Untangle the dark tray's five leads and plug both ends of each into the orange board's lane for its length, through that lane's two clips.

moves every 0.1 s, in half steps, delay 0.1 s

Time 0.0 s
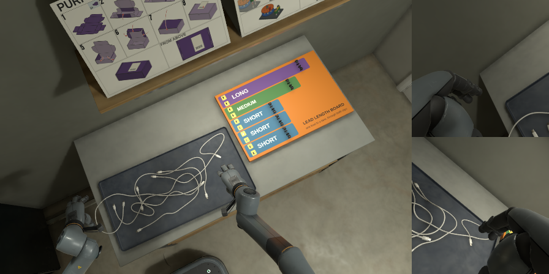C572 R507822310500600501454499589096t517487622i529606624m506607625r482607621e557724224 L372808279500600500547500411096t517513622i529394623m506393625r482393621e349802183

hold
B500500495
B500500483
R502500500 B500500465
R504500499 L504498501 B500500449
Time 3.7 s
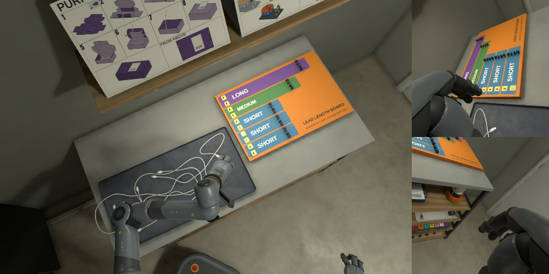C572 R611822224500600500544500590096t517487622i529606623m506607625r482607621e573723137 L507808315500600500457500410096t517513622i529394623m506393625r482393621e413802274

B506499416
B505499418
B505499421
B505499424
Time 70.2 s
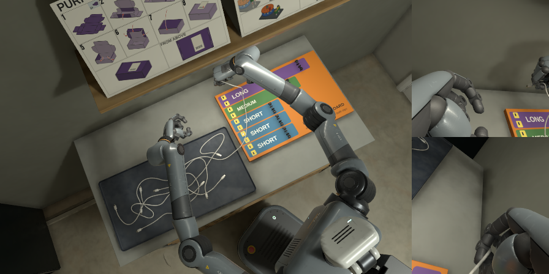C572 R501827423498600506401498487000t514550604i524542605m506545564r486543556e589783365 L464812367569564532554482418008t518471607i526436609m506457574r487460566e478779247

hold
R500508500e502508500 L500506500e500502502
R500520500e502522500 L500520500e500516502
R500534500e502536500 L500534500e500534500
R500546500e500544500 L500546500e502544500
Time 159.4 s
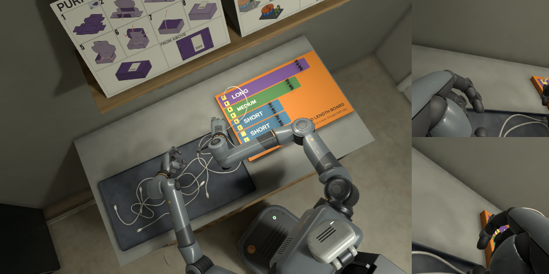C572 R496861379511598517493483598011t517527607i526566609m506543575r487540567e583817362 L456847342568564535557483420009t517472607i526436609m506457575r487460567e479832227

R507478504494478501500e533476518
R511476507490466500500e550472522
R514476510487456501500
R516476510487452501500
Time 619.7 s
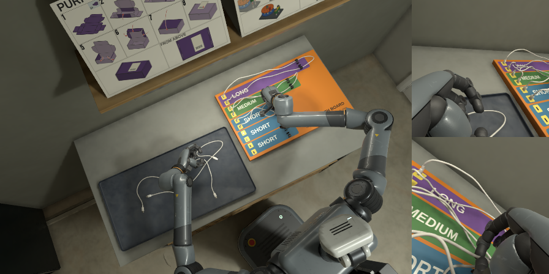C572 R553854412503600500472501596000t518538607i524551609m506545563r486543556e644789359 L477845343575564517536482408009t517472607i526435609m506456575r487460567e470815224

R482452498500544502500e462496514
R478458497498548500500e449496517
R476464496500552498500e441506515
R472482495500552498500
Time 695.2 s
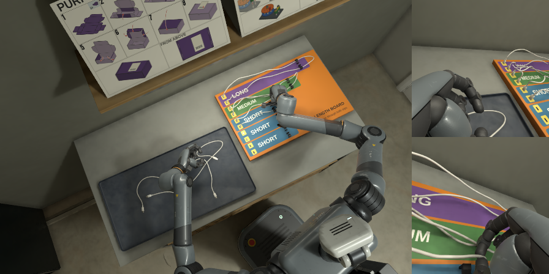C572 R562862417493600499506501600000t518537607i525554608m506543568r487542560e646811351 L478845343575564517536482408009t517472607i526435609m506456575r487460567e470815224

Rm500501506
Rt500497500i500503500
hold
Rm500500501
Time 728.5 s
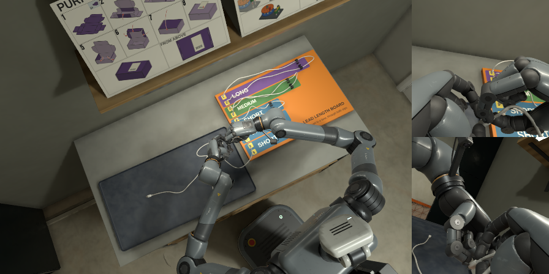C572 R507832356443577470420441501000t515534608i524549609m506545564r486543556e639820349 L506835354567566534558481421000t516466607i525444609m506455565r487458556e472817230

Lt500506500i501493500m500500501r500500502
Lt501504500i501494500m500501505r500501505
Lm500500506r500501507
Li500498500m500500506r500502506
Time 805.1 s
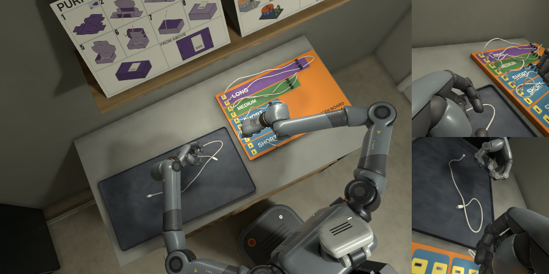C572 R532846369499600500400499493000t513549605i524544604m506544566r487542559e642775361 L478844343576564494507482402011t517473607i526435609m506456575r487460567e465797236

R513496513495562503500t503482504i502517505r500499505
R513496515497564503500t502492500m500500502r500499504
R514498518497564503500
R516502520497564503500t501500499i500499500
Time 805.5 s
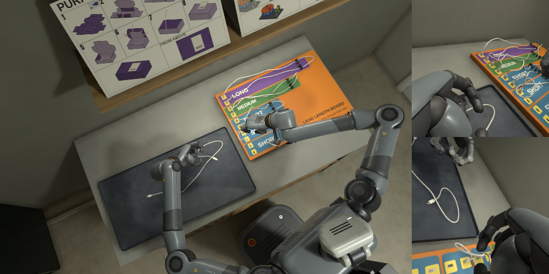C572 R535844372497600497407498536007t516530608i525563609m506544575r487540566e647776359 L478844343576564494507482402011t517473607i526435609m506456575r487460567e465797236

R515504522497564503500i500499500e498514501
R515502522497566503500
R516502520497566503500
R516502520497564503500
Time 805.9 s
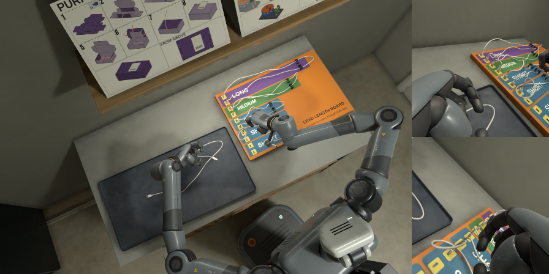C572 R538844377493600497435498576007t517530607i525562609m506544575r487540567e648780359 L478844343576564494508482402011t517473607i526435609m506456575r487460567e465797236

R518502521495564503500
R518504521495564503500
R516504520498562501500e467516511
R514504520498560501500
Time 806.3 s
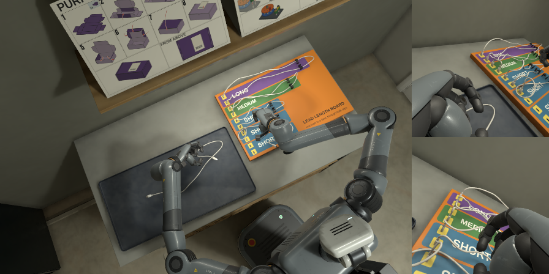C572 R542845381490599498478499598007t517530607i525562609m506544575r487540567e644785360 L478844343576564494508482402011t517473607i526435609m506456575r487460567e465797236

R511502515498548501500
R510500511498536500500
R507500506500520500500
hold
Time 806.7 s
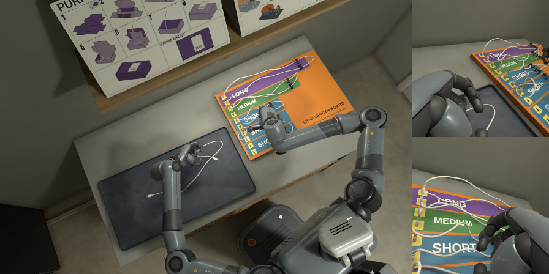C572 R545846385488599501515501599007t517530607i525562609m506544575r487540567e638788362 L478844343576564494508482402011t517473607i526435609m506456575r487460567e465797236

hold
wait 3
R498500500
hold
hold
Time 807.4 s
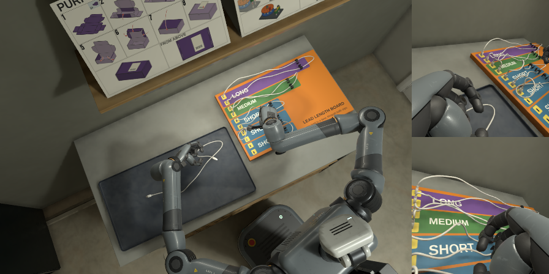C572 R545846385488599501518501598007t517530607i525562609m506544575r487540567e637788362 L478844343576564494508482402011t517473607i526435609m506456575r487460567e465797236

hold
R518514504498488489500
R537530511497476479500t500499500
R548540515498472475500t500501500
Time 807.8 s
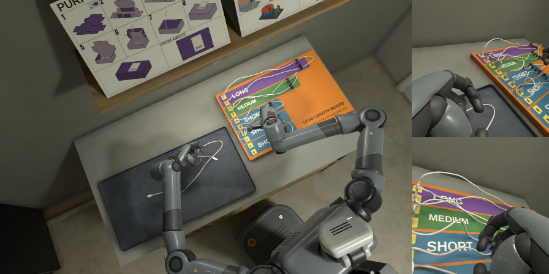C572 R548848386494600500512501599007t517530607i525562609m506544575r487540567e638788361 L478844343576564494508482402011t517473607i526435609m506456575r487460567e465797236

R550544514499474477500
R545544511499484485500
R532536505
R516522502
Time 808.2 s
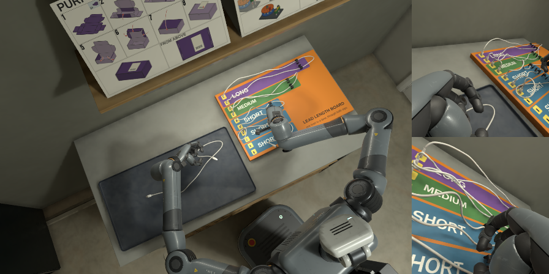C572 R558857388508600499497501600006t517531607i525562609m506544575r487540567e644787360 L478844343576564494508482402011t517473607i526435609m506456575r487460567e465797236

hold
R500500500
hold
R500502500t500499500
R496514499e489502504
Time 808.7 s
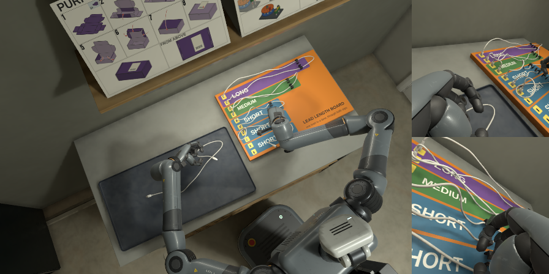C572 R559859388508600499497501600006t517531607i525562609m506544575r487540567e645787359 L478844343576564494508482402011t517473607i526435609m506456575r487460567e465797236

R492528500
R490532500
R492530498
R496524499
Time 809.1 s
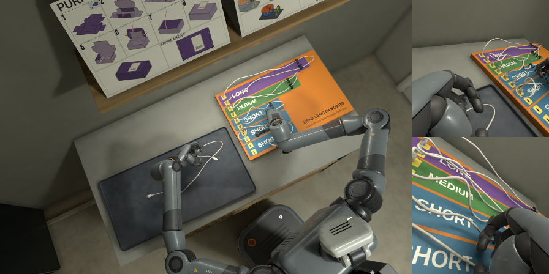C572 R558864388508600499497501600007t517530607i525562609m506544575r487540567e643789360 L478844343576564494508482402011t517473607i526435609m506456575r487460567e465797236

R500520500
R500512500
hold
hold
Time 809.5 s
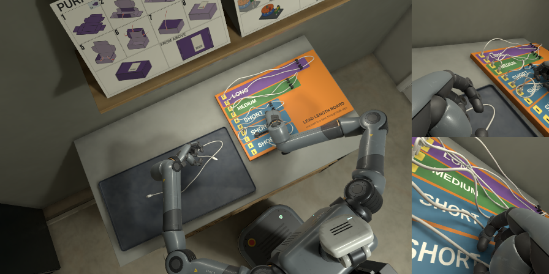C572 R557868388508600499497501600007t517530607i525562609m506544575r487540567e642792360 L478844343576564494508482402011t517473607i526435609m506456575r487460567e465797236

Ri500501500
hold
Rt500503500i500498500
Rt500505500i500496500
hold
R500502500i500495500
Rt500502500i500496500
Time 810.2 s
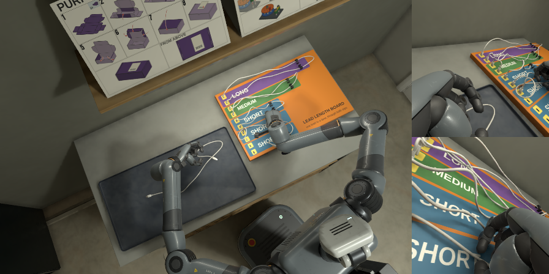C572 R557868388508600499497501600001t517534607i525559609m506544575r487540567e642792360 L478844343576564494508482402011t517473607i526435609m506456575r487460567e465797236

Rt500502500i500496500
Rt500503500i500495500
Rt500503500
Rt500503500i500496500
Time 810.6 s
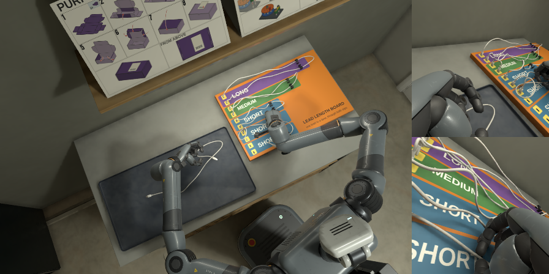C572 R557868388507600499497501600000t517536607i525555609m506544575r487540567e642792360 L478844343576564494508482402011t517473607i526435609m506456575r487460567e465797236

Rt500504500i500495500
Rt500504500
Rt500505500i500495499
Rt500502499i500498499
Rt500505497i499495497m500500499r500500498
R502502499t501507496i500492495m500500497r500500497
Rt501508496i499491495
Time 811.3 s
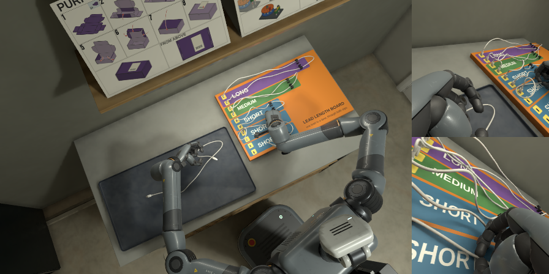C572 R557868388507600499497501600000t518538608i524553610m506544574r487540566e642792360 L478844343576564494508482402011t517473607i526435609m506456575r487460567e465797236

R500502500m500500497r500500497
Rm500500497r500500497
Rm500500497
Rm500500497r500500497
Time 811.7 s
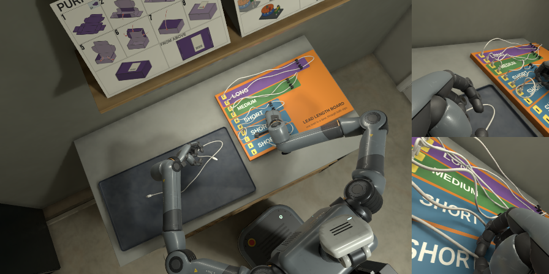C572 R557868388507600499497501600000t518538608i524552609m506544570r487540562e642792360 L478844343576564494508482402011t517473607i526435609m506456575r487460567e465797236

Rm500500497
R500498500m500500497r500500497
R500484502m500500497r500501497
R500470502m500500497
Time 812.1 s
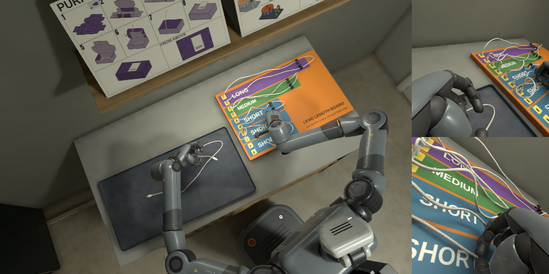C572 R557868388508600499497501600000t518538608i524552610m506544567r487540559e642792360 L478844343576564494508482402011t517473607i526435609m506456575r487460567e465797236

R500466502
R500470502m500501498r500501499
R500480502
Rr500502499
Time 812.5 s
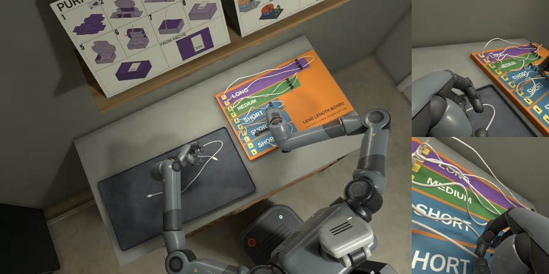C572 R557861389507600499497501600000t518538608i524552610m506544564r487541557e643789360 L478844343576564494508482402011t517473607i526435609m506456575r487460567e465797236

hold
hold
hold
hold
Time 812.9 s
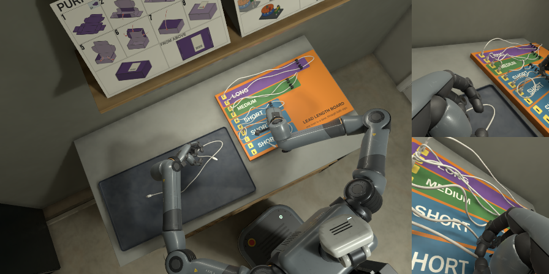C572 R557861389507600499497501600000t518538608i524552610m506545563r486543556e643789360 L478844343576564494508482402011t517473607i526435609m506456575r487460567e465797236

R495478497
R489454495
R485442492
R484440490
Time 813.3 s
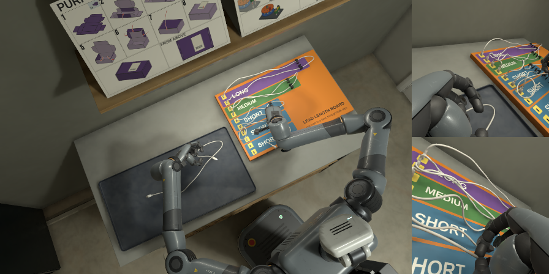C572 R556854388507600499497501600000t518538608i524552610m506545563r486543556e643787360 L478844343576564494508482402011t517473607i526435609m506456575r487460567e465797236

R480434489e486476507
R477432486e482476508
R474430481e475482509
R470430479e471482510
